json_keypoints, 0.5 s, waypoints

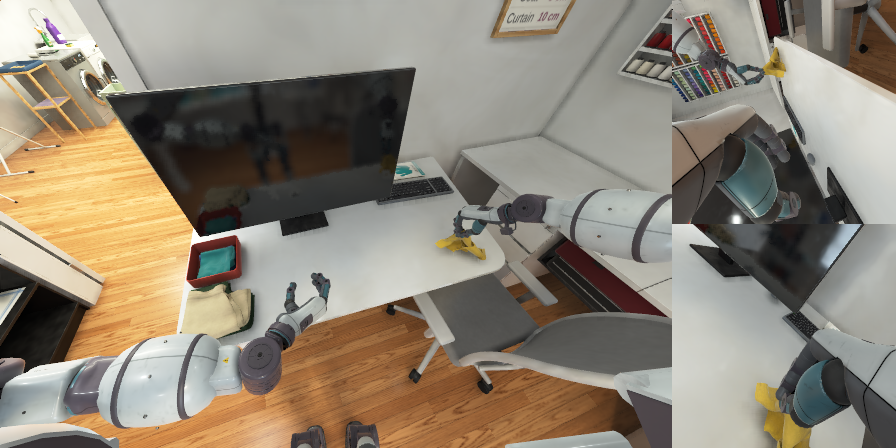R 602 -531 413, 0 0 -100, 89 45 0, 0, tips 18 58 150, 26 67 154, 6 69 154. L 430 61 446, 93 18 -33, -19 98 0, 46, tips 21 -25 153, 30 -91 155, 6 -92 155. Base. Head -5 48. Camera 104 -7 1073, 67 -6 -74, -9 -100 0
{"right": {"points": [601.9, -530.9, 533.0, 593.3, -535.1, 413.0, 611.1, -526.0, 413.1], "thumb": [17.5, 57.6, 149.6], "index": [26.4, 66.9, 153.7], "middle": [5.9, 68.6, 153.6]}, "left": {"points": [318.5, 39.6, 485.3, 423.6, 93.1, 445.9, 436.0, 28.7, 445.8], "thumb": [21.5, -25.3, 153.1], "index": [30.1, -91.2, 155.1], "middle": [5.6, -91.6, 154.5]}, "base": [0.0, 0.0, 0.000], "head": [-0.086, 0.836]}

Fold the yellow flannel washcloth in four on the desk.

{"right": {"points": [607.5, -497.9, 596.0, 598.8, -503.1, 476.0, 615.8, -492.5, 476.0], "thumb": [24.9, 80.2, 139.0], "index": [28.7, 46.5, 144.5], "middle": [6.5, 59.9, 149.0]}, "left": {"points": [318.3, 39.6, 485.3, 423.4, 93.4, 445.8, 435.8, 28.5, 445.7], "thumb": [21.8, -25.6, 153.1], "index": [30.1, -91.3, 155.0], "middle": [5.6, -91.7, 154.5]}, "base": [-0.1, 0.0, 0.000]}
